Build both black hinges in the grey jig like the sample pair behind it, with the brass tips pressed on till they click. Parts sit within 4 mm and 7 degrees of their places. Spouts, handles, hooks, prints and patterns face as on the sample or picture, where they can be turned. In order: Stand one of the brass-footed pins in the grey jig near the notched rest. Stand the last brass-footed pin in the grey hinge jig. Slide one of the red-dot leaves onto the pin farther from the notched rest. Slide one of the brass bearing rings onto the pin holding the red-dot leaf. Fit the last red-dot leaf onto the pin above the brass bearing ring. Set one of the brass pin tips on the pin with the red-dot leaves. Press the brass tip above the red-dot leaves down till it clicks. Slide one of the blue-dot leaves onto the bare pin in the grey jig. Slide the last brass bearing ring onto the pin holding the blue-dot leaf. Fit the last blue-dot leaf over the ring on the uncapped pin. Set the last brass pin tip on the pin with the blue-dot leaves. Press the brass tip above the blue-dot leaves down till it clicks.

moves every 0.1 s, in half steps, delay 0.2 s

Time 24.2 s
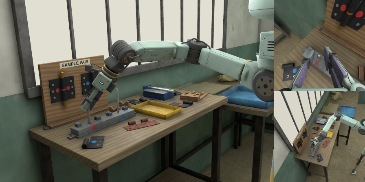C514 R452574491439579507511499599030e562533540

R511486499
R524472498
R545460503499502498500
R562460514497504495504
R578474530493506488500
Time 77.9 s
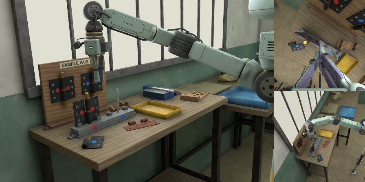C514 R465551505499600501522500598000e547523520

R575514591499522498500
R575514591499522498500
R574516589499520498500
R574516589500520500500
R576514588500522500500
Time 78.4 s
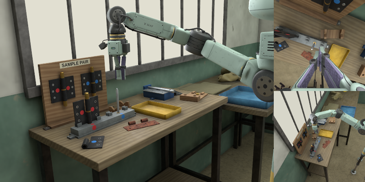C514 R484554528500600500541500591000e568524541

R577512590499522498500e582500537
R574514589499522498500e582490528
R571514589500520500500e577492524
R574514589500520500500
R574514589499520498500
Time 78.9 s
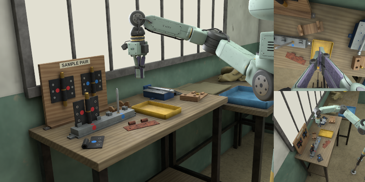C514 R504558552500600500557500582000e590524552

R573516588501522497500
R572518586502522499500
R574522589500522500500
R573528588500522500500
R570534587502522499500
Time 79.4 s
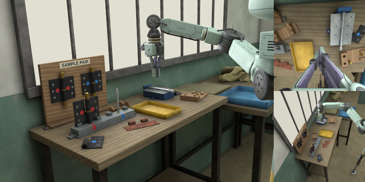C514 R523562575500600500572500569000e608526557

R568540583502522499500
R568546582500522500500
R567556580500522500500
R564560575500520500500
R554558566502518499500
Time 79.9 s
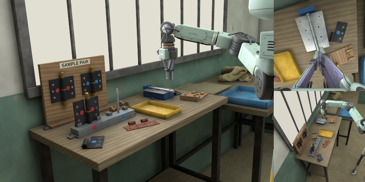C514 R542571597500600500584500554000e621531559

R546550555502516499500
R533536539502512499500
R522524527500508500500
R509512513
hold
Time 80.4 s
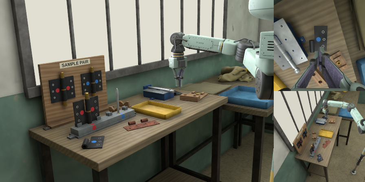C514 R555585613500600500592500540000e627538560

hold
hold
hold
hold
hold
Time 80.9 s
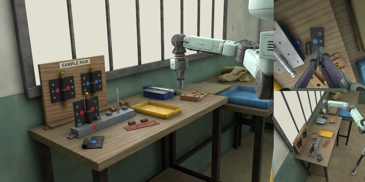C514 R556586615500600499592500539000e627539560

R492504511
R485510522502498499500
R480516529502496499500
R481518528
R488520520501498502500
R494524510
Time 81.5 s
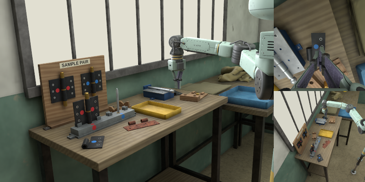C514 R553589620500600500592500540000e620540561

R498526505
R499524503
R504518507
R509510513
R516508521
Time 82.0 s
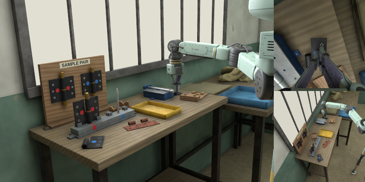C514 R552594622500600500591500541000e619543561

R518508524
R518508524
R515508519
R509508513
hold
